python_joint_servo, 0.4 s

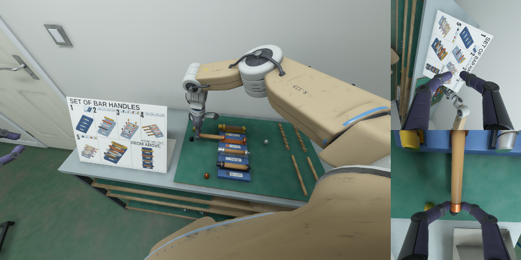R joints 91 13 -118 57 -68 15 -9, 481 -243 869, -2 -4 -100, -83 56 0, 17, tips 0 -17 145, 0 16 145. L joints 121 71 -108 119 -46 6 -46, 463 273 1130, 55 -51 -67, 77 0 64, 14, tips 0 16 146, 0 -15 147. Torso joints 544. Base. Head -26 49. Camera 90 -33 1411, 59 -29 -75, -44 -90 0
right.servo_j([1.587, 0.223, -2.065, 0.990, -1.190, 0.258, -0.164])
right.gripper.move(0.017)
right.move_thumb(0.000, -0.017, 0.145)
right.move_index(0.000, 0.016, 0.145)
left.servo_j([2.117, 1.241, -1.890, 2.083, -0.806, 0.113, -0.807])
left.gripper.move(0.014)
left.move_thumb(0.000, 0.016, 0.146)
left.move_index(0.000, -0.015, 0.147)
torso.move(0.544)
base.move(0.000, 0.000, 0.000)
head.move(-0.452, 0.850)

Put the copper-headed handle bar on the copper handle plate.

right.servo_j([1.607, 0.426, -2.028, 1.253, -1.190, 0.149, -0.127])
right.gripper.move(0.002)
right.move_thumb(0.000, 0.012, 0.129)
right.move_index(0.000, -0.024, 0.120)
